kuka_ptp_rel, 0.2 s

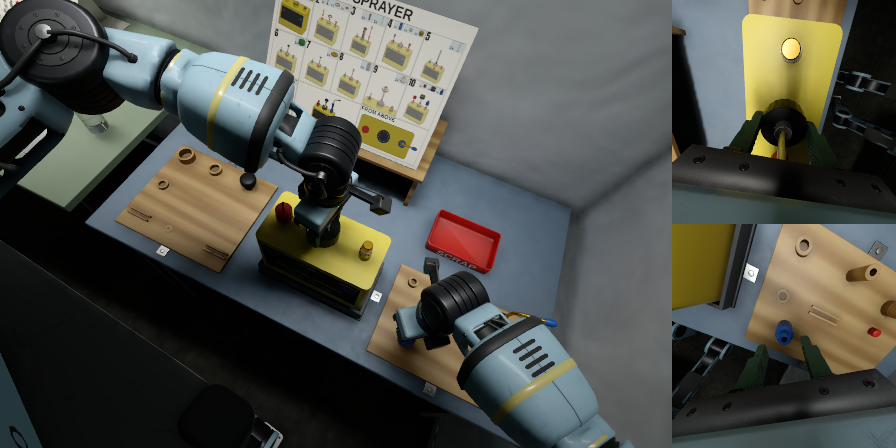R joints 115 62 -109 116 81 -72 14, 432 -305 89, -1 0 -100, 66 -75 -1, 46. L joints 133 -2 -110 80 -70 74 163, 480 -69 208, 0 1 -100, -100 6 0, 57. Torso joints 406. Base. Camera 222 -203 769, 43 19 -88, 49 -87 6

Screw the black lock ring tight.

L: PTP_REL {A1 -0.75, A2 0.37, A3 1.07, A4 0.28, A5 -1.16, A6 0.82, A7 -10.48}
L: GRIP(47.4)
